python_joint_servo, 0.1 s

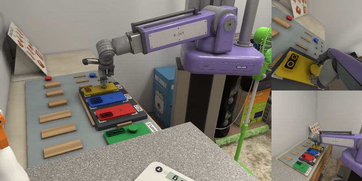R joints 69 80 22 -37 -85 102, 126 -503 64, 0 0 -100, -97 -25 0, 33, tips 15 22 122, 24 70 124, 6 70 123, -8 29 64, -18 31 56. Torso joints 696. Base. Camera 1094 -257 526, -89 -8 -45, -9 100 0
arm.servo_j([1.198, 1.388, 0.022, -0.642, -1.492, 1.774])
arm.gripper.move(0.033)
arm.move_thumb(0.015, 0.022, 0.122)
arm.move_index(0.024, 0.070, 0.124)
arm.move_middle(0.006, 0.070, 0.123)
arm.move_ring(-0.008, 0.029, 0.064)
arm.move_little(-0.018, 0.031, 0.056)
torso.move(0.696)
base.move(0.000, 0.000, 0.000)

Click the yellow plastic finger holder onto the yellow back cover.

arm.gripper.move(0.043)
arm.move_thumb(0.015, 0.016, 0.122)
arm.move_index(0.024, 0.076, 0.123)
arm.move_middle(0.006, 0.075, 0.123)
arm.move_ring(-0.008, 0.029, 0.067)
arm.move_little(-0.018, 0.031, 0.058)
